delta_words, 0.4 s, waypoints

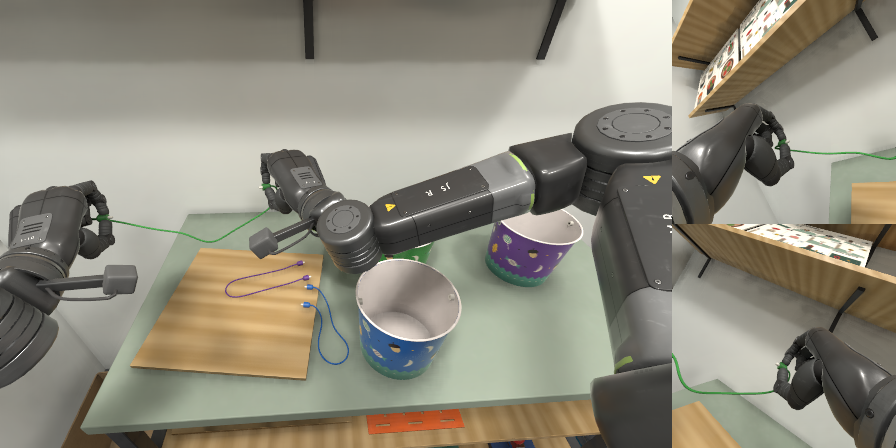R -113 283 474, -50 60 62, -24 -79 56, 0, tips 19 36 106, 19 55 108, 7 45 62, -10 43 56, -22 42 51. L -332 283 378, -12 60 79, 25 79 -57, 0, tips 18 -36 105, 19 -56 107, 6 -45 63, -10 -42 56, -22 -42 51. Base. Camera 567, 1 61 79, 100 -1 0

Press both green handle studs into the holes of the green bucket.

Rt502517490i504483489m500500500r500500500l501500501 L right 0t502485491i503515490m500501500r500501501l500500500 B500500500
